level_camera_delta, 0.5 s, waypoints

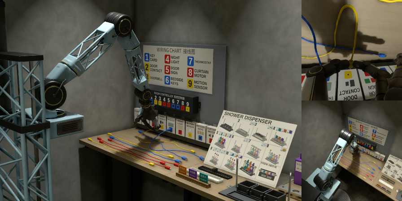R 7 629 2377, 18 89 41, -69 -17 70, 7, tips 0 -18 158, 30 124 157, 0 12 160, -30 126 155. Base. Camera 700, 0 18 98, 100 0 0

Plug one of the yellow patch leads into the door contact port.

R531498524500503500493t500508496i500500500m500487493r500500500 B500500500
